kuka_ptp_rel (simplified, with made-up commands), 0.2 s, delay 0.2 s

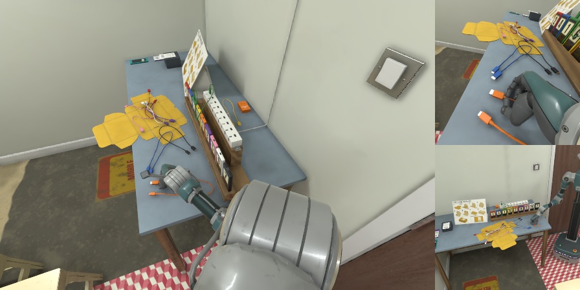R joints -5 12 18 95 3 -51 53, 493 -379 795, 37 22 -90, 53 -85 1, 0, tips 19 37 106, 20 52 107, 6 44 67, -10 41 60, -21 40 54. Torso joints 793. Base. Head -64 47. Camera 85 -75 1514, 30 -61 -73, -90 -43 0

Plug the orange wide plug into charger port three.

GRIP(0.2)
SET_thumb({thumb_x 0.0, thumb_y 1.0, thumb_z 0.1})
SET_index({index_x 0.0, index_y -1.0, index_z -0.9})
